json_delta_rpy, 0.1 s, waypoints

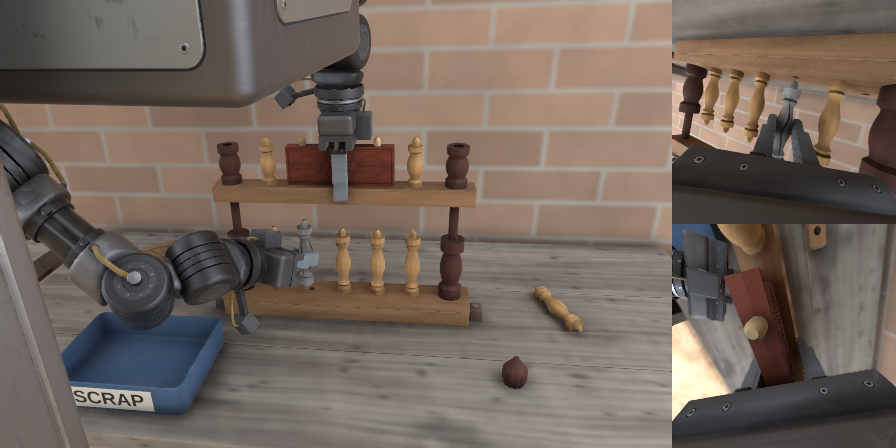R 510 -58 220, 0 0 -100, 99 13 0, 36. L 485 3 109, 88 -33 -35, 35 94 0, 22. Camera -212 -256 495, 88 26 -41, 26 -96 -4

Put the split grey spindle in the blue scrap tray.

{"right": {"position": {"x": -0.2, "y": -0.2, "z": 1.2}, "rotation": {"roll": 0.4, "pitch": -0.1, "yaw": 0.3}, "grip": 0.00}, "left": {"position": {"x": -16.9, "y": 6.0, "z": 0.2}, "rotation": {"roll": -0.2, "pitch": 0.1, "yaw": 0.5}, "grip": 0.00}}
